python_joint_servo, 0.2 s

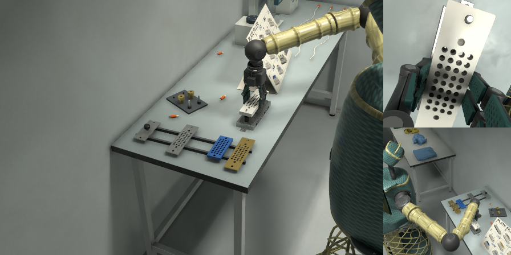R joints 108 73 64 118 -90 -80 -46, 616 -409 80, 0 0 -100, -100 0 0, 56. Torso joints 609. Base. Camera 13 1145 1140, 41 -70 -58, -88 -47 -5
arm.servo_j([1.880, 1.273, 1.118, 2.059, -1.565, -1.393, -0.805])
arm.gripper.move(0.056)
torso.move(0.609)
base.move(0.000, 0.000, 0.000)

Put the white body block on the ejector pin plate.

arm.servo_j([1.876, 1.273, 1.112, 2.060, -1.572, -1.384, -0.803])
arm.gripper.move(0.047)
